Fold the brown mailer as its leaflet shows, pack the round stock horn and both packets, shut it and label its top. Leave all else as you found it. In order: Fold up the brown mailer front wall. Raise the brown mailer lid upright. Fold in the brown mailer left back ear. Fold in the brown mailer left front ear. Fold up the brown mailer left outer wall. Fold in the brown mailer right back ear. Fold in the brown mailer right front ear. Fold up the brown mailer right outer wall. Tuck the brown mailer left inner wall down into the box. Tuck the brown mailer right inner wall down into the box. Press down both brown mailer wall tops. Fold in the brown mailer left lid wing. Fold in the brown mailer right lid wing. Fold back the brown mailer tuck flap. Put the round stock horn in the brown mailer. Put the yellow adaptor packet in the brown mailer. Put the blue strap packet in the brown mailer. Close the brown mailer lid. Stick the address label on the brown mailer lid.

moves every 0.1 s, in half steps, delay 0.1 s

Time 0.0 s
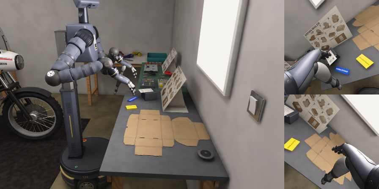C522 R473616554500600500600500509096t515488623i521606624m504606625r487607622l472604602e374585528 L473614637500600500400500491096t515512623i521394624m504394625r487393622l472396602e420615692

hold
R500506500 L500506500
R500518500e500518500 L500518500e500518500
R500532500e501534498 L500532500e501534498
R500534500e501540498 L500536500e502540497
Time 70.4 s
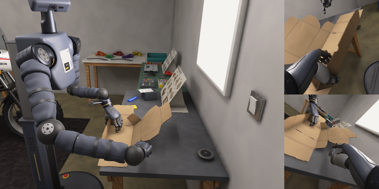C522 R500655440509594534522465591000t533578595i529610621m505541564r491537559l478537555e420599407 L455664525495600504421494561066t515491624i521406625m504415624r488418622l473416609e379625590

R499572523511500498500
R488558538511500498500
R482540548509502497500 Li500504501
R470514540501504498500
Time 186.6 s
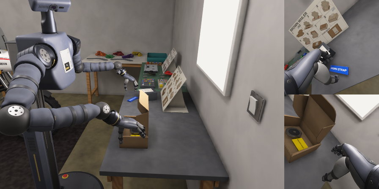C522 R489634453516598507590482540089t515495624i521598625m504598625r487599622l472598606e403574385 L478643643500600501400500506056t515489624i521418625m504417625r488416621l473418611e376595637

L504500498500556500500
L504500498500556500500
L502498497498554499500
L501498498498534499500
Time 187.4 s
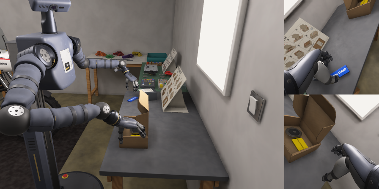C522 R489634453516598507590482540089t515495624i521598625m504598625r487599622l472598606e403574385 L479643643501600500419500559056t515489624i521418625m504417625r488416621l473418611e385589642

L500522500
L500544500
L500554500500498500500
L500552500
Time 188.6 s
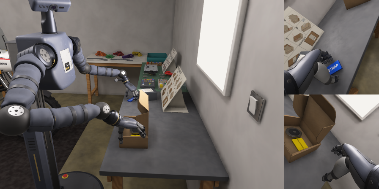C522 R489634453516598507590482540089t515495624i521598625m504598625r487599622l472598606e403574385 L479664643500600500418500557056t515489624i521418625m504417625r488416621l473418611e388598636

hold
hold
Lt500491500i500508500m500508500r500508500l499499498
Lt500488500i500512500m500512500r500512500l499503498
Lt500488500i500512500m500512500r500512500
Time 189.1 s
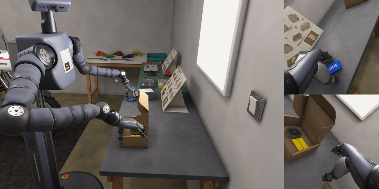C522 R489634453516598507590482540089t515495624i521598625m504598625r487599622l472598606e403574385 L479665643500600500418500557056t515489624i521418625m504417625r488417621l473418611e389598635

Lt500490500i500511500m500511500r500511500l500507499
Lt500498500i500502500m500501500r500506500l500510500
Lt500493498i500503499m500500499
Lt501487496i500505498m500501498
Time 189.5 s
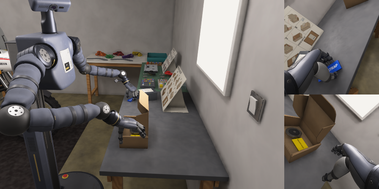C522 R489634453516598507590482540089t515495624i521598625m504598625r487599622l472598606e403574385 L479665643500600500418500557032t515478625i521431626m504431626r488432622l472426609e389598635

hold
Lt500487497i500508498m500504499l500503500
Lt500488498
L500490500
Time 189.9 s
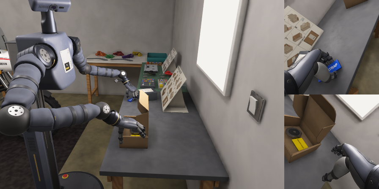C522 R489634453516598507590482540089t515495624i521598625m504598625r487599622l472598606e403574385 L479665643500600500418500557030t516475623i521430625m504430624r488431622l472431609e389598635

L500472500
L499444502499500497500
L499418502496500492500
L495408482491500489500
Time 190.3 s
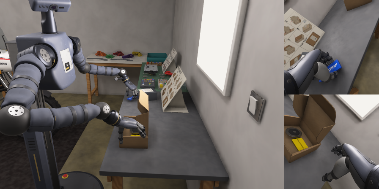C522 R489634453516598507590482540089t515495624i521598625m504598625r487599622l472598606e403574385 L479661643501600500418500557030t516476624i521430625m504430625r488431622l472433609e387596637

L493412449491504489500
L490436416492506490500
L491464392495508494500
L490486377497510498500
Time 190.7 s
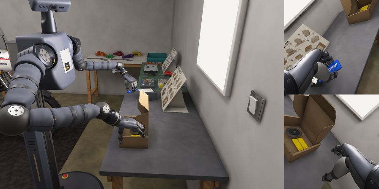C522 R489634453516598507590482540089t515495624i521598625m504598625r487599622l472598606e403574385 L478642633509599494420511559030t516476624i521430625m504430625r488431622l472433609e379593639

L491492375498510499500
L489492374497510498500
L489490374497510498500
L489490374497510498500t499488497r500503499e511530476
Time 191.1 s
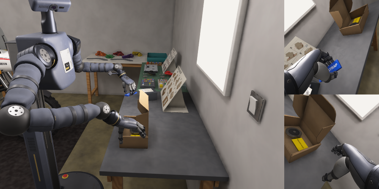C522 R489634453516598507590482540089t515495624i521598625m504598625r487599622l472598606e403574385 L476639607510599492424513564030t516476624i521430625m504430625r488431622l472433609e376595637

L491490375497510498500e516536470
L489490374497510498500e522540464
L488490376497510498500e527544460
L488490376497508498500e531548451
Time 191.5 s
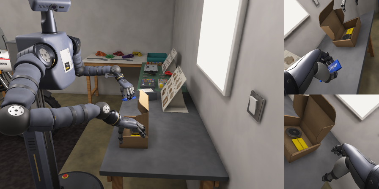C522 R489634453516598507590482540089t515495624i521598625m504598625r487599622l472598606e403574385 L474637580511599490430515569030t515476624i521431625m504430625r488432621l472433609e380603631

L491490375498510496500e535550442
L493490403
L497494452498504499500
hold
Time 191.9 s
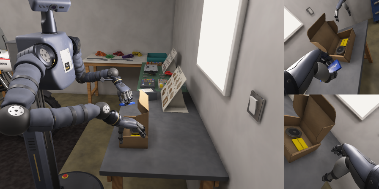C522 R489634453516598507590482540089t515495624i521598625m504598625r487599622l472598606e403574385 L472635555512599488434517573030t515476624i521431625m504430625r488434621l472433609e387612620

hold
hold
hold
L500504444503510502500
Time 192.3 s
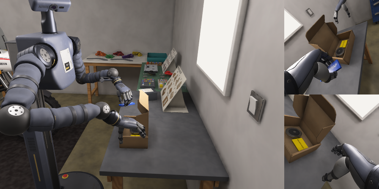C522 R489634453516598507590482540089t515495624i521598625m504598625r487599622l472598606e403574385 L472635553512598487435518574030t515476624i521431625m504430625r488434621l472433609e387613619

L500506391507520505500
L502506366508524506500e583540414
L504506367510526507500e582532406
L506506371508526506500e583522404
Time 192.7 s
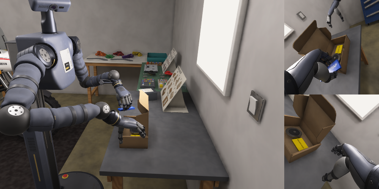C522 R489634453516598507590482540089t515495624i521598625m504598625r487599622l472598606e403574385 L471636539509599489441514580030t515476624i521431625m504430625r488434621l472433609e398619608

L513508378508524506500e580510407
L528512391509522504500e584496417
L542516403508520503500e594476441
L547530421505518503500e591464466
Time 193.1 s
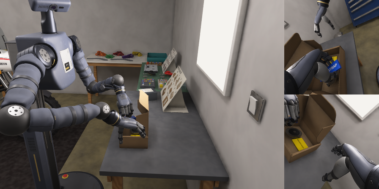C522 R489634453516598507590482540089t515495624i521598625m504598625r487599622l472598606e403574385 L474638510502600496458504591030t515476624i521431625m504430625r488434621l472433609e416621588

L545544441503514502500e569468474
L536560469502506501500
L524570493
L513564502498500499500t501488497r500499500
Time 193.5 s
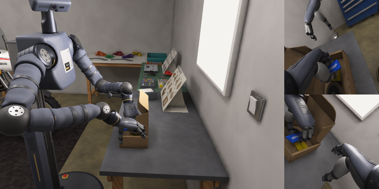C522 R489634453516598507590482540089t515495624i521598625m504598625r487599622l472598606e403574385 L484648496500600501468499595030t515476624i521431625m504430625r488434621l472433609e431615581

L508552503
L503540502
L502530501
L500516500
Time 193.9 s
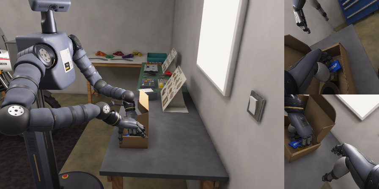C522 R489634453516598507590482540089t515495624i521598625m504598625r487599622l472598606e403574385 L486659496500600500468500595030t515475624i521430625m504430625r488433621l472433609e429616580

hold
Lr500498501
hold
R504502501502496501500 Lt500491498i500506499
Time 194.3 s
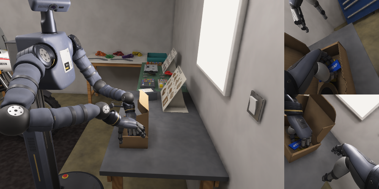C522 R489634453516598507590482540089t515495624i521598625m504598625r487599622l472598606e403574385 L486661496501600500468501595030t516476624i521430625m504430625r488434620l472433609e429616580

R523512499503480499500 Lt500497500i500502500m500501500r500500501
R543520493505462496500 L498502503t500501500i500499500m500499500r500499500l500499500
R549520492506460495500 L498490506t500502500i500498500m500498500r500498500l500497500
R547516491505466493500e546482507 L496474509t500503500i500497500m500496500r500496500l500496500
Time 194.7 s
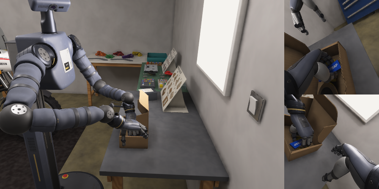C522 R493636453516598511583481552089t515495624i521598625m504598625r487599622l472598606e407573385 L486661496501600500468501595032t515477624i521430625m504429625r488433620l472433609e428616580

R541514494503468495500e543494512 L493460510t500504500i500496500m500496500r500495500l500495500
R542514492503466495500e534522521 L485444511500496500500t500505500i500495500m500495500r500492501l500489500
R542518495505462496500 L479426513500492500500t500504500r500493501
R545520494506460495500 L477420516500484500500e505492528
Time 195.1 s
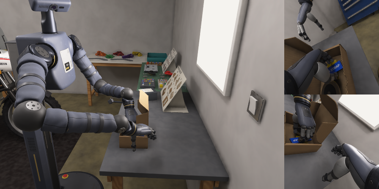C522 R503639451516597518567476570089t515495624i521598625m504598625r487599622l472598606e416573388 L484653498501600500467500594041t515481624i521425625m504425625r488428620l472427610e429616583

R553520493507456493500 L480432523498468499500e497496532
R552520495507456493500 L481452528497454498500t500501500e476508525
R533512501505472493500 L482468529495446497500r500499500
L485474529496446495500
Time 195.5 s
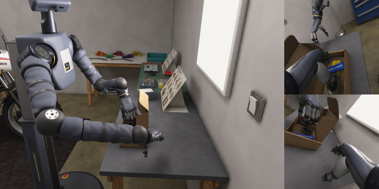C522 R514644450512595528541470586089t515495624i521598625m504598625r487599622l472598606e427584399 L479639503502600499447502585045t515483624i521423625m504423625r488423621l472420609e427616588

L484476528498446496500
L484478528498444496500
R499500497499500502500 L486478527498444496500e477510491
L489474527498446496500e490506490
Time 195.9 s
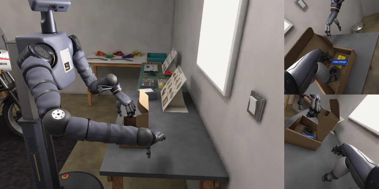C522 R515644450513595529537469587089t515495624i521598625m504598625r487599622l472598606e429584401 L476633509506600497418507557045t515483624i521423625m504423625r488422621l472420609e417621587

L489458527497448493500e492508473
L488438521497452493500e497508454
L493410507498470492500e526496445
L500388493498488492500e553484440
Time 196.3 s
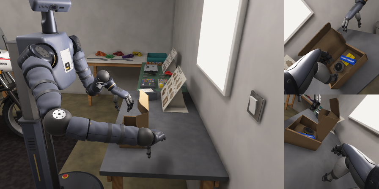C522 R515644451512595528537469588089t515495624i521598625m504598625r487599622l472598606e429584401 L474624515511599498403512522045t515483624i521423625m504423625r488422621l472420609e415622582

L506380487500496490500e570472436
L516388487500500490500
L542418488498500492500
L567452487500498493500e564462488
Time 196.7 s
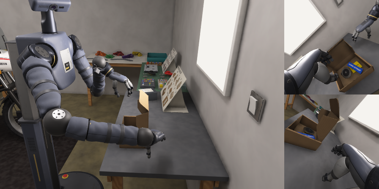C522 R515644450512595528537469588089t515495624i521598625m504598625r487599622l472598606e429584401 L475603513518598497403518515045t515484624i521423625m504423625r488422621l472420609e427617569

L580482489500498493500e557464512
L586498491499498494500e541474514
L586506491498498496500e525480505
L586506488499498494500
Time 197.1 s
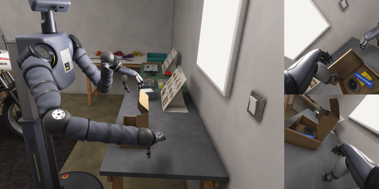C522 R515644450512595528537469588089t515495624i521598625m504598625r487599622l472598606e429584401 L492594510523597497404524514045t515484624i521423625m504423625r488422621l472420609e439610568

L584504487499498494500e532472510
L577506490499498494500e544462528
L548504497e531472526
hold
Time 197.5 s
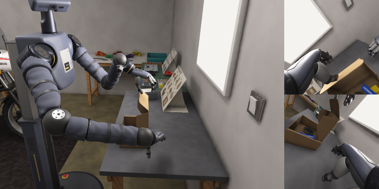C522 R515644450512595528537469588089t515495624i521598625m504598625r487599622l472598606e429584401 L510595508526596498404527512045t515484624i521423625m504423625r488422621l472420609e446604570

L500500500
hold
hold
hold
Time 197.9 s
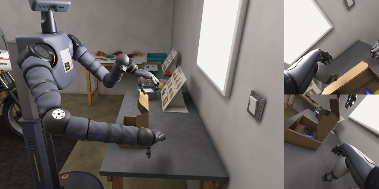C522 R515644450512595528537469588089t515495624i521598625m504598625r487599622l472598606e429584401 L512595508527596497405527512045t515484624i521423625m504423625r488422621l472420609e448602572

L502502501
hold
hold
hold
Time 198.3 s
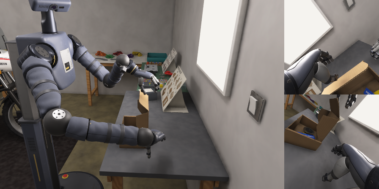C522 R515644450512595528537469588089t515495624i521598625m504598625r487599622l472598606e429584401 L512595508527596497405527512045t515484624i521423625m504423625r488422621l472420609e447602572

Rt507504501i501504499m500501500
Rt536525500i502513496m500509500r500504499l500502499
Rt556553486i504532484m500529496r499516497l497507496
Rt550577466i504534479m500541487r497534486l493514491
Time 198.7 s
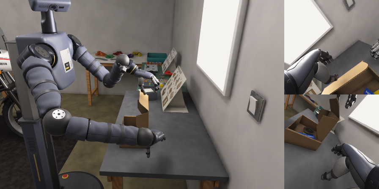C522 R515644450512595528537469588087t526500626i522603624m504601625r487600621l472598606e429584401 L512595508527596497405527512045t515484624i521423625m504423625r488422621l472420609e447602572

Rt513583453i504529478m500542479r496534483l490519486
Rt486560463m500527481l491519484
Ri501507493m501509492r498510492l494514487
Rt487511495i501501499m501499501r499507493l497508491
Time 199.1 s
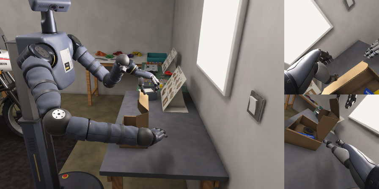C522 R515644450512595528537469588044t576583586i526638602m504646610r484634607l465612597e429584401 L512595508527596497405527512045t515484624i521423625m504423625r488422621l472420609e447602572

Rt494498505i501493507m500473517r500493506
Rt492489513i502479517m500418514r503443519l502475516
Rt485483516i502475519m501395473r506401493l512431512
Rt475483513i502481513m501423444r507411451l517418477
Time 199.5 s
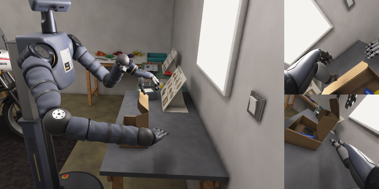C522 R515644450512595528537469588022t558600580i527638603m504635617r483636606l461622587e429584401 L512595508527596497405527512045t515484624i521423625m504423625r488422621l472420609e447602572

R500500500t477489507m501469449r503455439l512443454
Rt485494500i500496502l507482457
Ri499494502m500500493l503500482
Rt502493497m500501495r500500497l501501494 Lt500501500i500499500m500499500r500499500l500499500
